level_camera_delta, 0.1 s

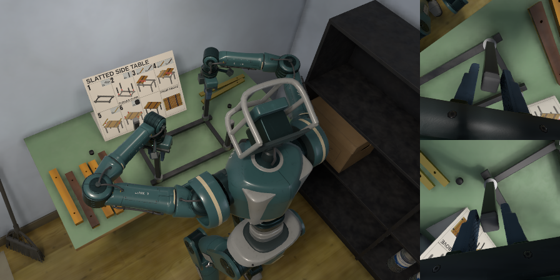R 75 1203 1121, 0 100 1, 24 1 -97, 32. L -117 1204 784, -1 100 0, -98 -1 19, 32. Base. Camera 1416, 6 81 59, 100 -7 0

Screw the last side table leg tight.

R500500500500476500500 L500500500500476500500 B500500500
